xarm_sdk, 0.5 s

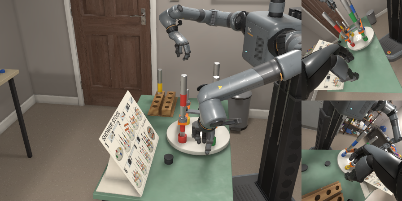R 406 -267 344, -1 1 -100, -45 89 1, 44, tips 17 16 123, 26 77 125, 6 77 124, -13 40 66. L 480 400 232, 0 0 -100, -1 100 0, 49, tips 17 -14 124, 26 -79 125, 6 -80 124, -13 -41 67. Base. Camera 800 1314 916, -12 -88 -46, -99 15 -3
right.set_servo_cartesian([406.5, -267.2, 343.8, 179.3, -0.5, -153.0])
right.set_gripper_position(392)
right.move_thumb(17.0, 16.2, 123.4)
right.move_index(26.3, 77.0, 124.9)
right.move_middle(5.6, 76.9, 124.2)
right.move_ring(-13.1, 40.0, 66.2)
left.set_servo_cartesian([480.2, 400.4, 232.0, 179.9, 0.0, -179.5])
left.set_gripper_position(432)
left.move_thumb(16.6, -14.2, 123.6)
left.move_index(26.5, -79.3, 124.9)
left.move_middle(5.6, -79.5, 124.3)
left.move_ring(-13.1, -40.6, 66.8)
base.move(0.0, 0.0, 0.0)

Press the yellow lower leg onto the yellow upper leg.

right.set_servo_cartesian([457.9, -370.4, 299.8, 180.2, -0.2, -170.5])
right.set_gripper_position(396)
right.move_thumb(17.1, 16.3, 123.4)
right.move_index(26.6, 77.2, 124.2)
right.move_middle(5.6, 76.9, 124.1)
right.move_ring(-13.3, 40.0, 66.3)
left.set_servo_cartesian([480.4, 400.7, 232.0, 179.8, 0.0, -179.5])
left.set_gripper_position(431)
left.move_thumb(16.8, -14.4, 123.5)
left.move_index(26.4, -79.0, 125.0)
left.move_middle(5.6, -79.6, 124.2)
left.move_ring(-13.4, -40.4, 66.5)
